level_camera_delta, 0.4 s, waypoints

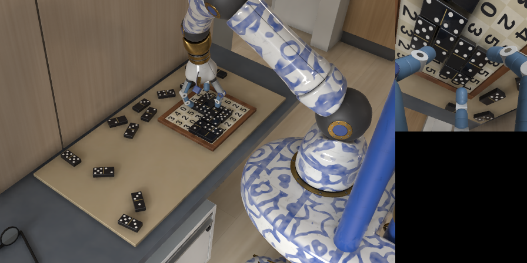R 67 934 1161, 16 98 9, -79 7 60, 72, tips 0 -44 147, 38 22 146, -38 23 146. Base. Camera 995, 3 68 74, 100 -5 0

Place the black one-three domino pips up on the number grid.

R493490484500486501479t500512500i490494500m510494500
